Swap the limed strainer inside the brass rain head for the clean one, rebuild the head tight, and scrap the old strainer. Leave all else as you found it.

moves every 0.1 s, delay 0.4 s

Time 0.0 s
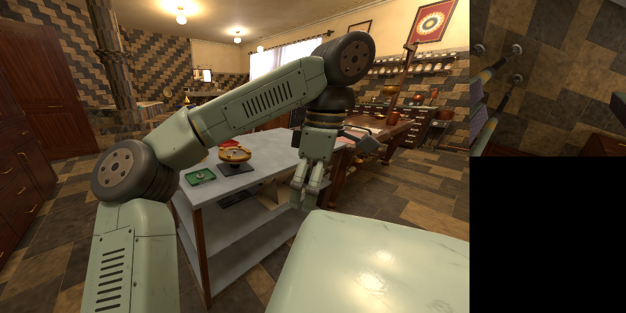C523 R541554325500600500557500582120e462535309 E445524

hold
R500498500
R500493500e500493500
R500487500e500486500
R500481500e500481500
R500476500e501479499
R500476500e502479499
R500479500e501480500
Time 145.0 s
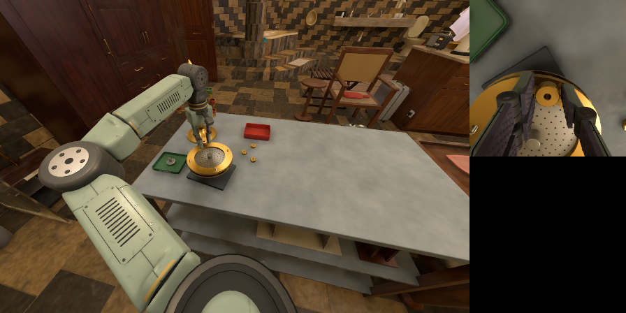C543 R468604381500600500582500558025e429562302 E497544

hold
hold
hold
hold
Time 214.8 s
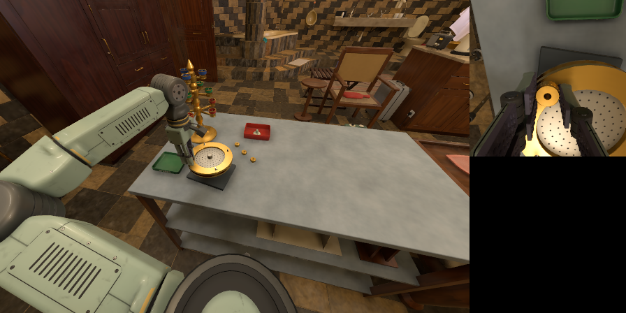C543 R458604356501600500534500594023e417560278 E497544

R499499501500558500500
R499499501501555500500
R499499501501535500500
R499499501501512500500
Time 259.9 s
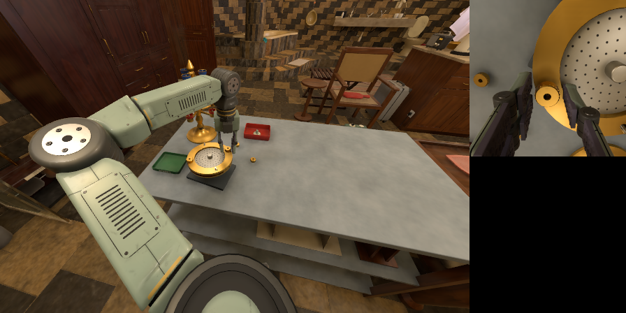C543 R493605371500600500403500477033e434550303 E497544

R501501500500487500500
hold
hold
hold
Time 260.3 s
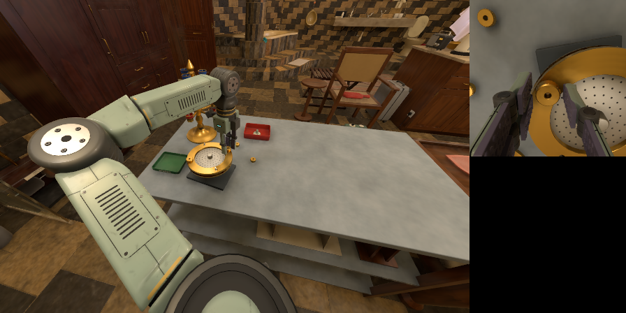C543 R493604371500600500455500411032e434551303 E497544

hold
hold
R501500500500505500500
R501500501500525500500e498510503
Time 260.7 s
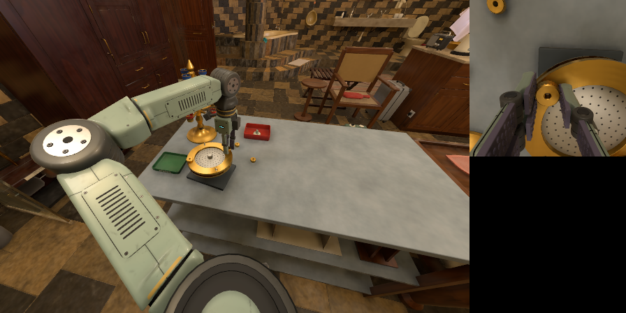C543 R493605371500600500466500406023e434551303 E497544

R501500501500547500500
R501500500500558500500
R501500500500560500500
R500499500500559500500
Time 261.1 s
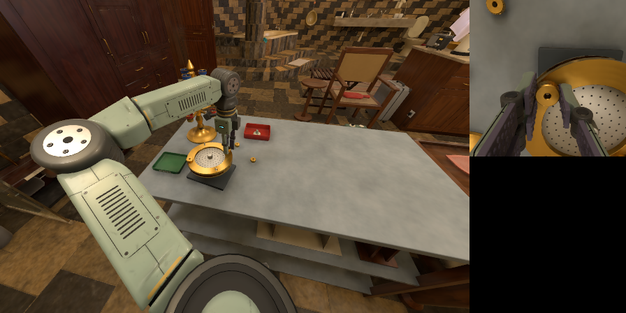C543 R493605371500600500464500407023e434551304 E497544

R500499500500560500500
R500499500500559500500e500502501
R500499500500559500500
R500499500500559500500e500504501
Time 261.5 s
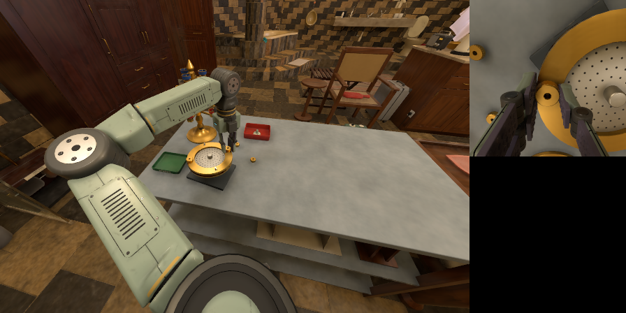C543 R493605371500600500408500460023e433557305 E497544

R499499500499560500500e501496499
R499499500499560500500
R499499500500559500500e500501501
R499499500500560500500e500494498
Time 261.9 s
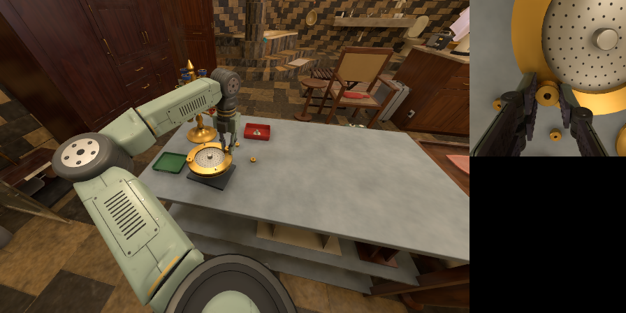C543 R493605372500600500412500547023e433560306 E497544

R499499500500558500500
R499499501500559500500e501501501
R499499501500559500500e501495499
R499499501500559500500
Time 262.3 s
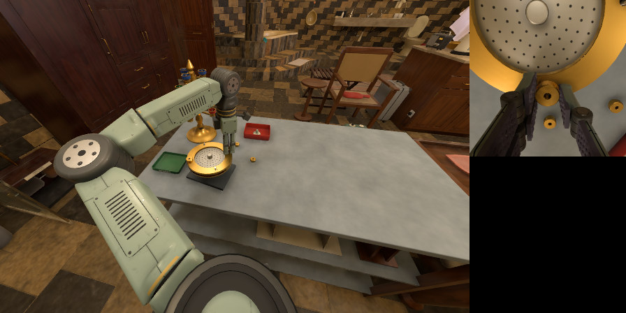C543 R493605371500600500483500598023e433561306 E497544

R499499501500559501500e500504502
R499499501501558500500e501497500
R499499502501560500500
R499499502501559500500
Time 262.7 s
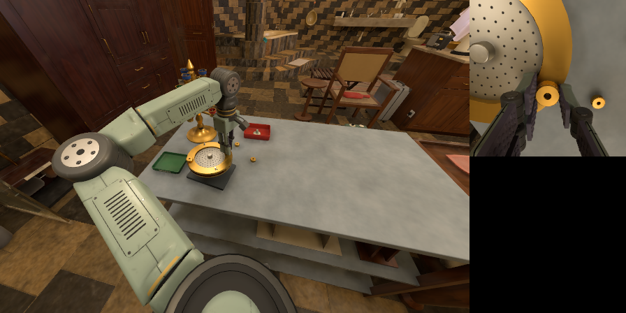C543 R494605371501600500566500575023e433559306 E497544

R499499502501555500500
R500499502501535500500
hold
hold
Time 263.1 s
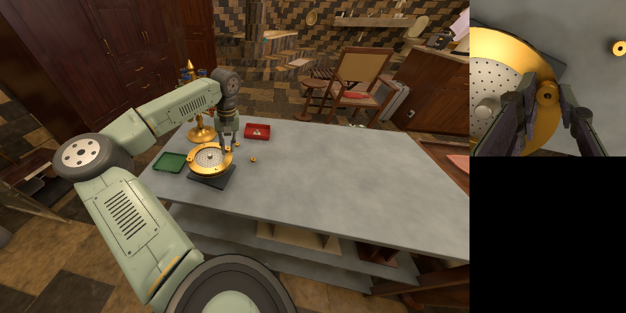C543 R493605371500600499600500496023e433561307 E497544

hold
R500499502501500500510
hold
R500499501500499500500
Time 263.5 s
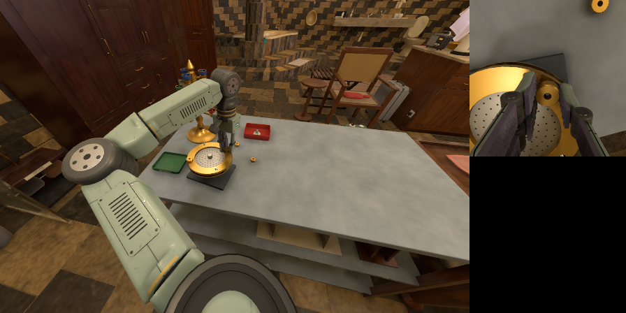C543 R493605371500600500584500446023e433564308 E497544

hold
R500500500500486500500
R500500500500463500500
R500501499500447500500
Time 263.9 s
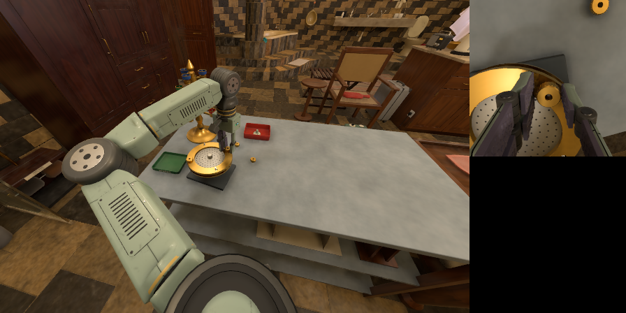C543 R493604372500600500584500446032e433564308 E497544

R500501499500442500500e500484494
R500500500500442500500
R499500500500440500500
R500500500501440500500
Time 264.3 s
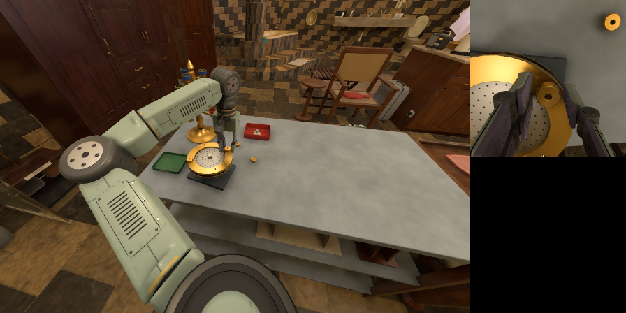C543 R493604371500600500598500480033e433562307 E497544

R500500500500441500500
R500499500500442500500
R500500500500441500500e501493497
R500500500500441500500e500498499
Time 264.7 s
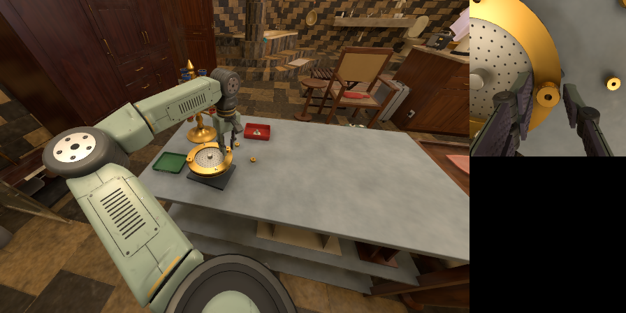C543 R493605371500600500577500564033e433556305 E497544

R500500500500441500500e499503501
R500500500500441500500e499502500
R500500500500440500500
R500500500500442500500e500499499
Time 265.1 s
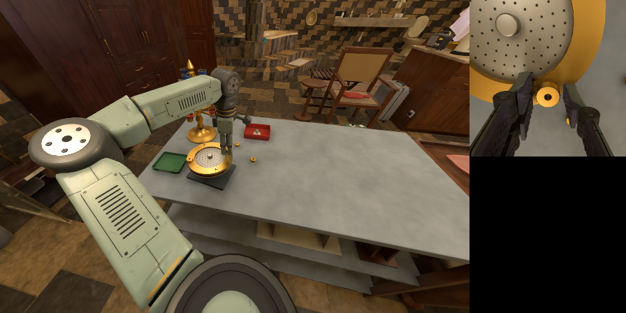C543 R493605371500600500498500600033e434550303 E497544

R500500500500441500500e499502500
R500500500500441500500e499505502
R500500500500441501500
R500500500500442500500e500502501
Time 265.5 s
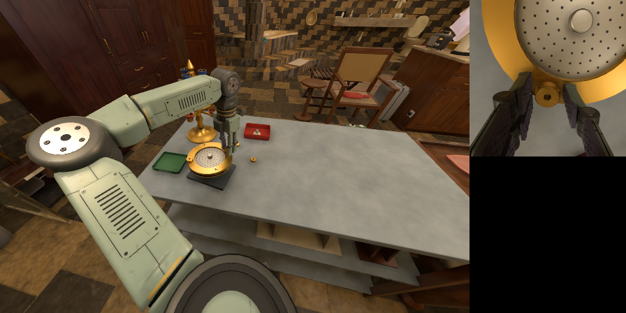C543 R493605371500600500420500561033e434549303 E497544

R500500500500442500500e499503500
R500500500500440500500e500502501
R500500500500439500500e500500500
R500500500500440500500
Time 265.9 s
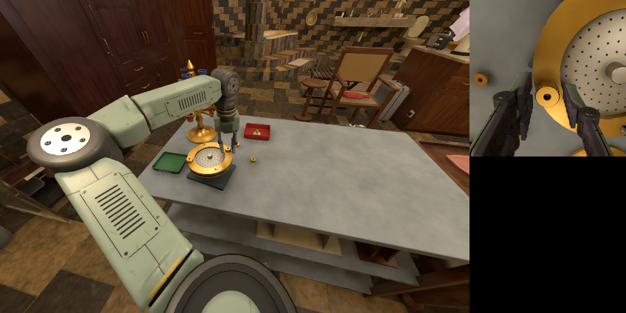C543 R493605371500600500403500477033e434550303 E497544

R500500500500442500500e500499500
R500499500500441501500e500501501
R500501500500441500500
R500500500500454500467
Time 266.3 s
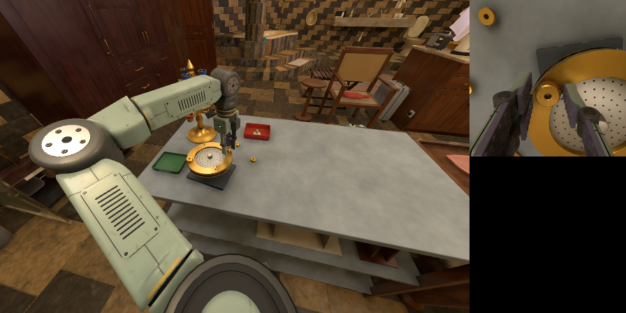C543 R493605371500600500458500409033e434551303 E497544

R500499500500479500500
R500500500
hold
R499500500500500500500
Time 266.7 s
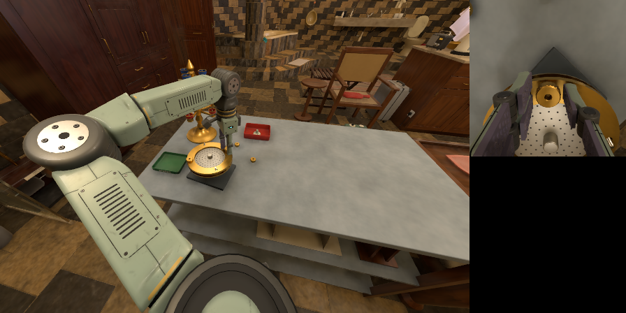C543 R493605371500600500543500410033e435548303 E497544

hold
hold
hold
hold
